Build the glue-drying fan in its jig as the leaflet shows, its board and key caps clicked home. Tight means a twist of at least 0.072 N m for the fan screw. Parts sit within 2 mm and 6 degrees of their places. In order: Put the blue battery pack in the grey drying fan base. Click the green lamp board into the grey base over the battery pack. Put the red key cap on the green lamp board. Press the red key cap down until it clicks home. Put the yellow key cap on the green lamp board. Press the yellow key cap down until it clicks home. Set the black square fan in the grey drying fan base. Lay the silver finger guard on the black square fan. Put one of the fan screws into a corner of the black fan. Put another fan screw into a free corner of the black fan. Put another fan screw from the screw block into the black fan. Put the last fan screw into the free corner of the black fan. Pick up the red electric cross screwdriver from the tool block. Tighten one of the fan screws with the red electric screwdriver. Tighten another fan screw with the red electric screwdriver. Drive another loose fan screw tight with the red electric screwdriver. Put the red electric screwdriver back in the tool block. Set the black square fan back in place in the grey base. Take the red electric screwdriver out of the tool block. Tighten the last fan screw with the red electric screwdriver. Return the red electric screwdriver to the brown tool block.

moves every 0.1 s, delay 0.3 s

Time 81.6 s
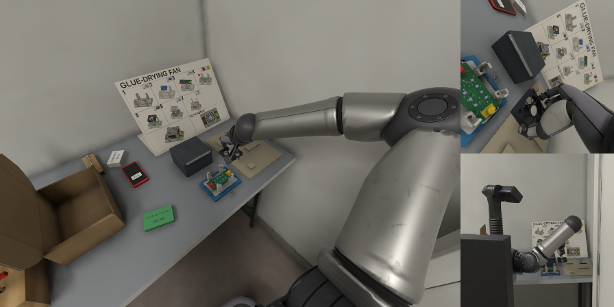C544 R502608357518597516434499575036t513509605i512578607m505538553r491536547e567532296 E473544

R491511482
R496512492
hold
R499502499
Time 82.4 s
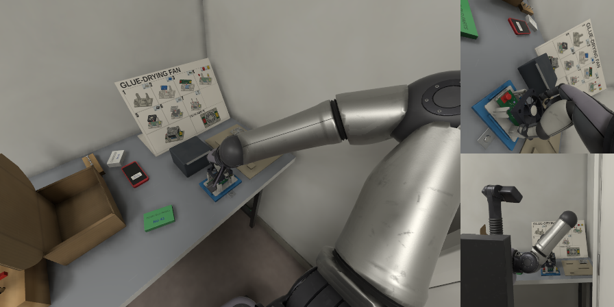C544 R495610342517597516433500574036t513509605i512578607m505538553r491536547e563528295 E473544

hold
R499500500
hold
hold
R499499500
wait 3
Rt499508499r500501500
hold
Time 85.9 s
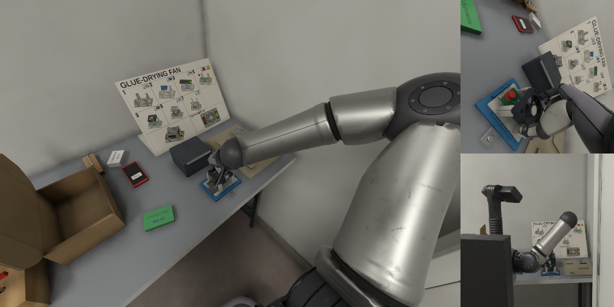C544 R495614343518597514432502574036t512510605i512579607m505538553r491537547e562530297 E473544

hold
hold
R500499500
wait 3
R500500500
hold
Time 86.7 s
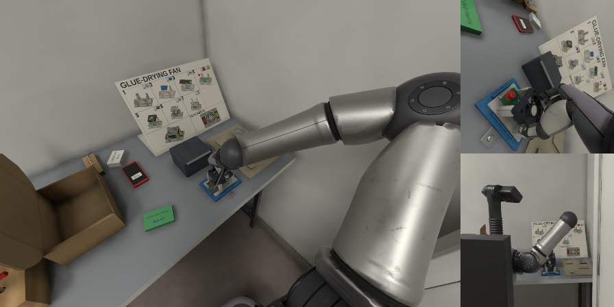C544 R495614343518597514432502574036t513510605i512579607m505538553r491537547e562529296 E473544

hold
hold
R499496499
R499493499
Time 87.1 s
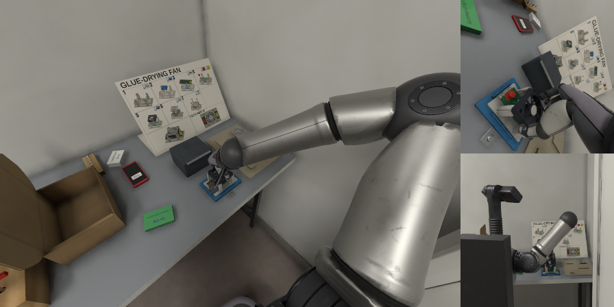C544 R496614343518597514432502574036t513510605i513579607m505538553r491537547e562530297 E473544

R499490499
R499490499
R499492499
hold
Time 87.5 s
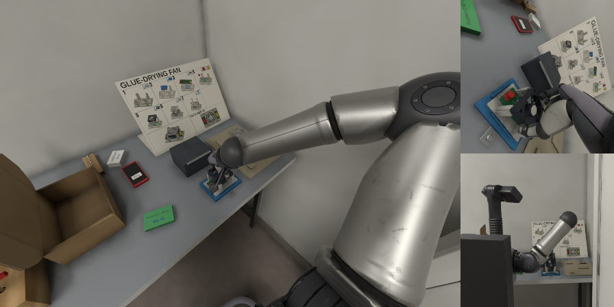C544 R496612343518597514432502574036t513510605i512579607m505538553r491537547e563529296 E473544

hold
hold
hold
hold
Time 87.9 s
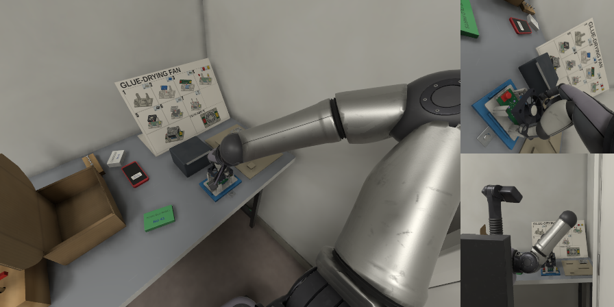C544 R495610343518597514432502574036t513510605i512579607m505538553r491537547e563528295 E473544

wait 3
R500500499e502503502
R500502500502500498500e499502503
R500504500
R499505500
R499505500501500499500
R499505499
R499505499
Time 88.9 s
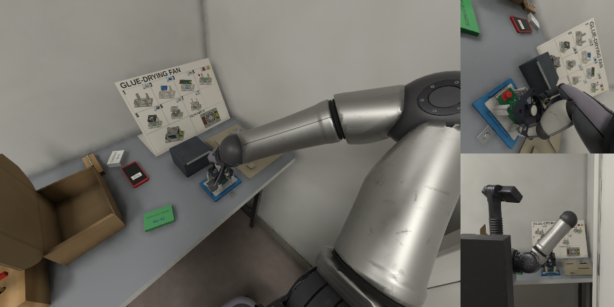C544 R496612343520597515432502574036t513510605i512579607m505538553r491537547e563529296 E473544

R499505499
hold
R500502500
hold
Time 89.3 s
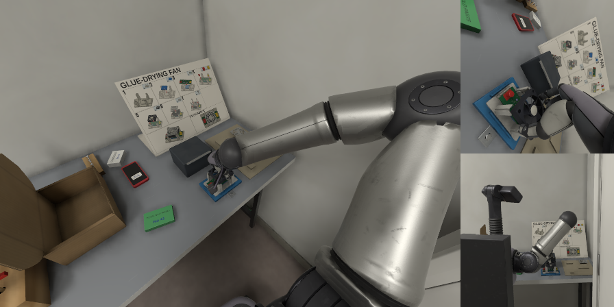C544 R496613343520597516432502574036t512510605i512579607m505538553r491537547e562529297 E473544

hold
hold
R498498498
R497496498
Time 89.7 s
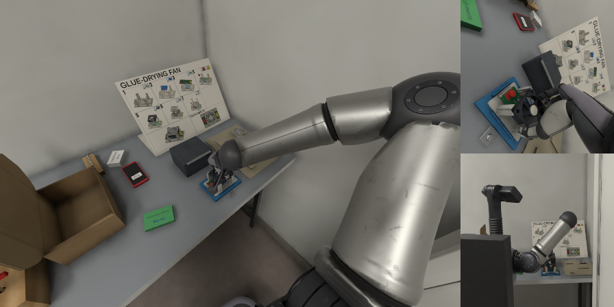C544 R496614343520597516432502574036t512510605i512579607m505538553r491537547e562530297 E473544

R497496498
R498497498
R499500499
R500503499
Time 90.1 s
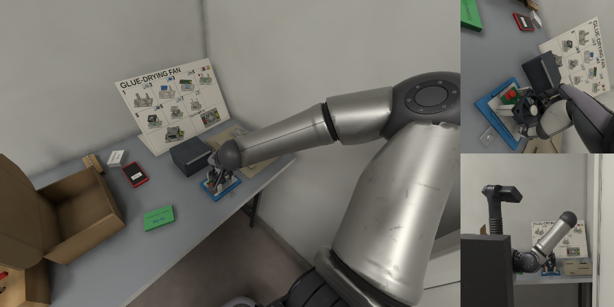C544 R495614343520597516432502574036t512510605i512579607m505538553r491537547e561529297 E473544

hold
R500502500
hold
hold
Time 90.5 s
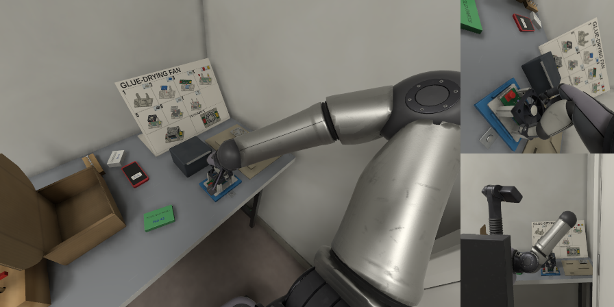C544 R495614343520597516432502574036t512510605i512579607m505538553r491537547e561529297 E473544

hold
R499497499
R498495498
hold
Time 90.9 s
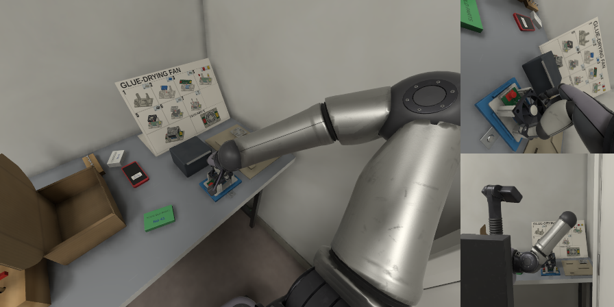C544 R495614343520597516432502574036t512510605i512579607m505538553r491537547e561529297 E473544

R498498498
R499501499
R499503499
hold
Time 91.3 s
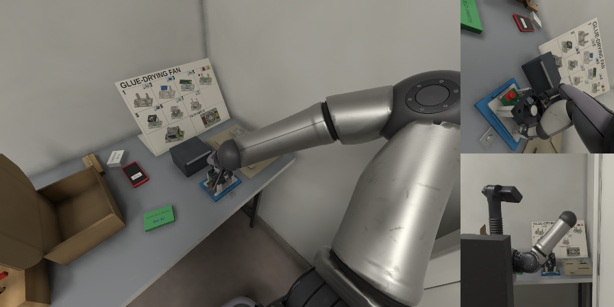C544 R495613342520597516432502574036t512510605i512579607m505538553r491537547e561529297 E473544

hold
R500500500
hold
hold
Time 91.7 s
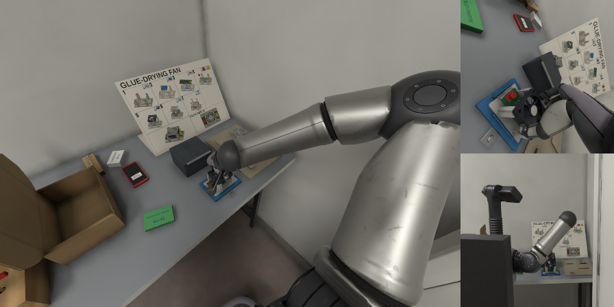C544 R495614342520597516432502574036t512510605i512579607m505538553r491537547e561529297 E473544

hold
R499496499
R499492499
R499489499
R499489499
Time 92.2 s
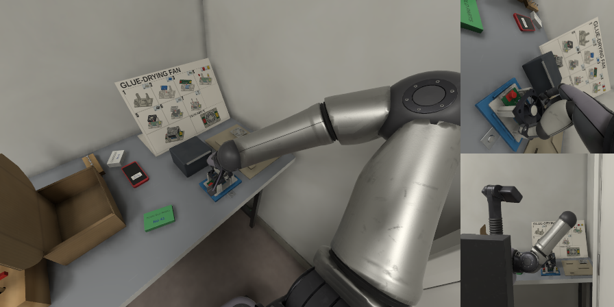C544 R495614342520597516432502574036t512510605i512579607m505538553r491537547e561529297 E473544

hold
hold
hold
hold
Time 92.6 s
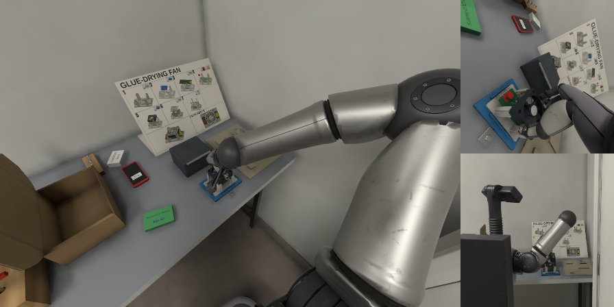C544 R495611342520597516432502574036t512510605i512579607m505538553r491537547e561528295 E473544

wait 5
R499500499499500502500
R499502500496500504500
R500504500496500505500
R500505500
R499506499
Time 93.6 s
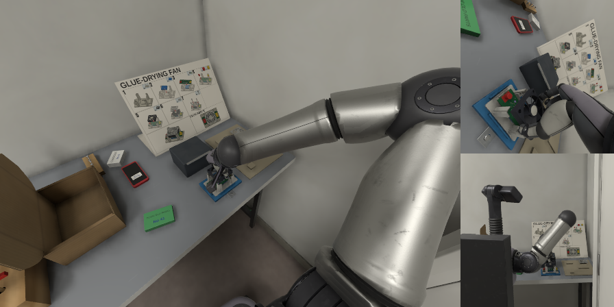C544 R495611342519597515432502574036t512510605i512579607m505538553r491537547e562528295 E473544

R499506499499500501500
R499505499
hold
hold
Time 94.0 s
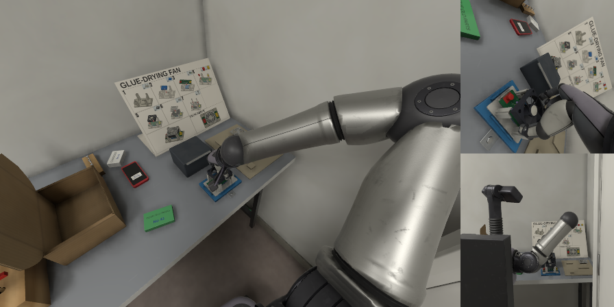C544 R495613342516598512432502574036t512510605i512579607m505538553r491537547e563530296 E473544

hold
R500499499
hold
R500499500
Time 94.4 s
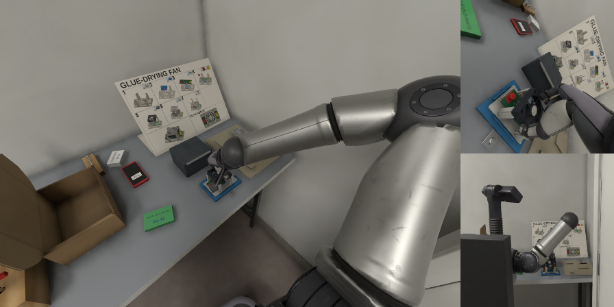C544 R495614342515598511432502574036t512510605i512579607m505538553r491537547e563530297 E473544

R500499500
hold
R499500499
hold
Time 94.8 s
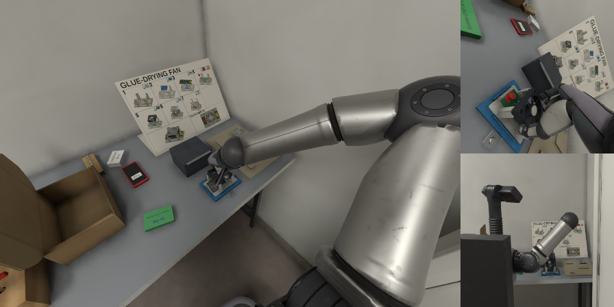C544 R495614342515598511432502574036t512510605i512579607m505538553r491537547e564530297 E473544

hold
hold
R500499500
hold
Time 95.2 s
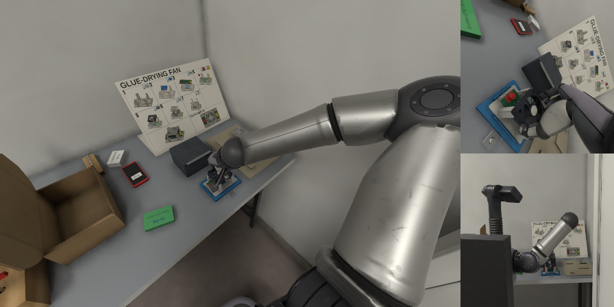C544 R495614342515598511432502574036t512510605i512579607m505538553r491537547e564530297 E473544

R500498500
R500499500t501508499i500494500
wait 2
R499500499t501509500i501492501
R499500499
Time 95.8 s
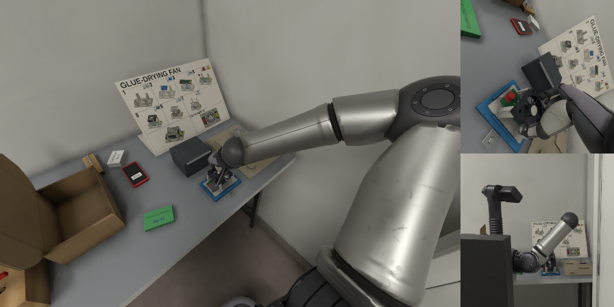C544 R495614343515598511432502574036t512510605i512579606m505538553r491537547e564530297 E473544

hold
hold
hold
R499502499
